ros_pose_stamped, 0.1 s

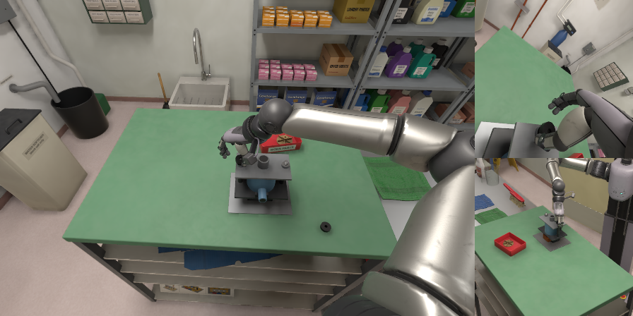R 509 -180 161, 0 0 -100, 86 52 0, 45, tips 11 8 104, 20 66 105, 6 65 105, -8 34 55. Base. Head -22 48. Camera 123 -33 620, 62 -25 -74, -38 -93 0
pose: {position: {x: 0.5094, y: -0.1796, z: 0.1608}, orientation: {x: 0.492, y: 0.871, z: 0.001, w: 0.002}}
gripper: {position: 0.0448}
thumb: {thumb_x: 0.0109, thumb_y: 0.0082, thumb_z: 0.1043}
index: {index_x: 0.0201, index_y: 0.0659, index_z: 0.1054}
middle: {middle_x: 0.0057, middle_y: 0.0651, middle_z: 0.1052}
ring: {ring_x: -0.0082, ring_y: 0.0338, ring_z: 0.0552}
base: {forward: 0.0000, left: 0.0000, turn_left: 0.000}
head: {pan: -0.385, tilt: 0.837}

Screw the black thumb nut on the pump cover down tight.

pose: {position: {x: 0.5217, y: -0.1648, z: 0.1614}, orientation: {x: 0.492, y: 0.870, z: 0.002, w: 0.003}}
gripper: {position: 0.0298}
thumb: {thumb_x: 0.0131, thumb_y: 0.0142, thumb_z: 0.1043}
index: {index_x: 0.0202, index_y: 0.0653, index_z: 0.1054}
middle: {middle_x: 0.0057, middle_y: 0.0646, middle_z: 0.1052}
ring: {ring_x: -0.0082, ring_y: 0.0338, ring_z: 0.0553}
base: {forward: -0.0001, left: 0.0002, turn_left: 0.000}
